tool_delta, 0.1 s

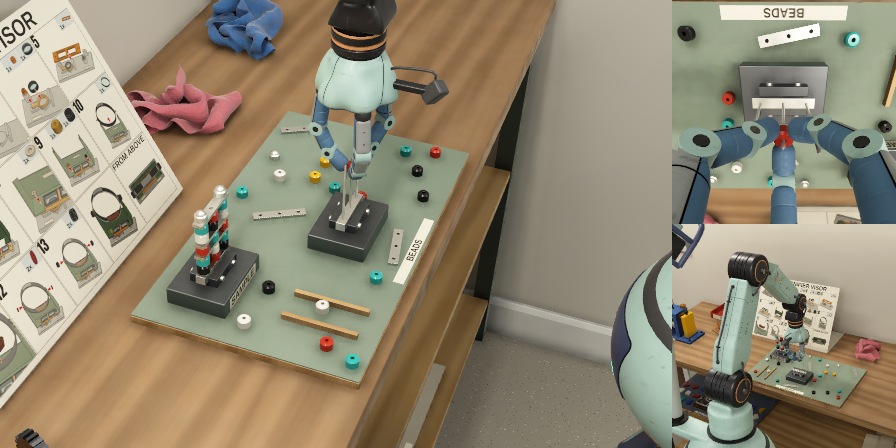R 46 695 995, 1 100 -1, -77 1 -64, 9, tips 0 -12 146, 11 6 146, -12 7 146. Base. Camera 815, 2 62 78, 100 -4 0

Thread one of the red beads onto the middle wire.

R500499530500500500491t500508496i490495494m511494494
